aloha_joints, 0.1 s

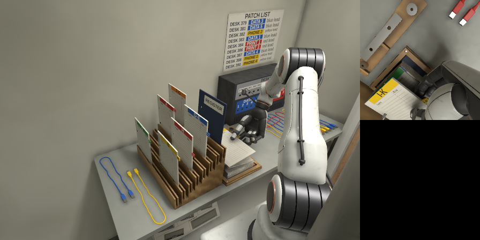R joints 41 45 83 -13 104 0, 501 -199 97, -20 94 -26, -2 -27 -96, 11, tips 21 49 176, 34 84 178, 9 77 175, -14 57 89, -31 56 81. Torso joints 503. Base. Camera -100 373 705, 76 -37 -53, -44 -90 -1
[0.712, 0.780, 1.446, -0.227, 1.813, 0.003, 0.08, 0.021, 0.049, 0.176, 0.034, 0.084, 0.178, 0.009, 0.077, 0.175, -0.014, 0.057, 0.089, -0.031, 0.056, 0.081, 0.503, 0.000, 0.000, 0.000]

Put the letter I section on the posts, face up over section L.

[0.715, 0.790, 1.446, -0.224, 1.823, -0.009, 0.12, 0.021, 0.049, 0.177, 0.033, 0.083, 0.178, 0.008, 0.092, 0.180, -0.014, 0.057, 0.093, -0.030, 0.056, 0.084, 0.503, 0.000, 0.000, 0.000]
